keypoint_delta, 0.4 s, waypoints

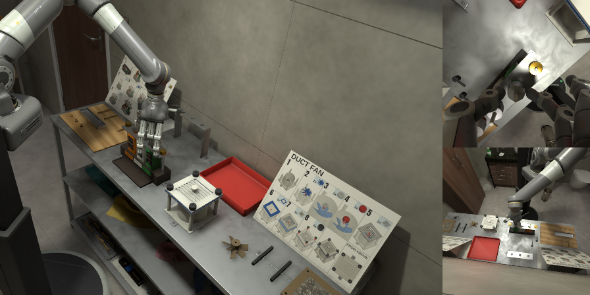R -164 791 1143, 0 100 0, -10 0 -99, 36, tips 0 -32 176, 30 95 176, 0 28 178, -30 95 176. Base. Camera 978, 7 57 82, 99 -13 0

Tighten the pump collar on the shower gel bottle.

R501499500453501488547501511t500499500i500527484m500501500r500527483
